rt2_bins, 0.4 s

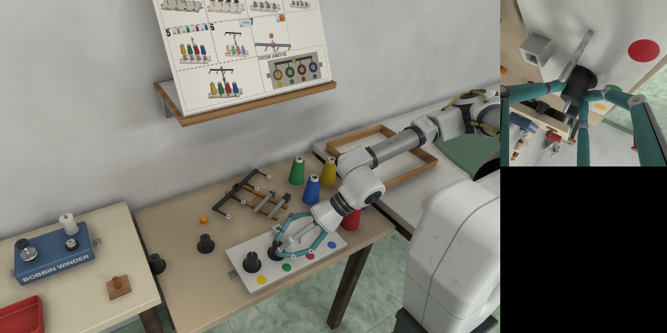R 374 62 42, 20 67 -72, -97 26 -3, 16, tips 0 -32 197, 1 4 197, -5 3 198. Camera -61 409 787, 68 -38 -63, -48 -88 2

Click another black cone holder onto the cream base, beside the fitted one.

0 128 128 129 128 128 128 177 128 128 128 128 128 128 128 128 128
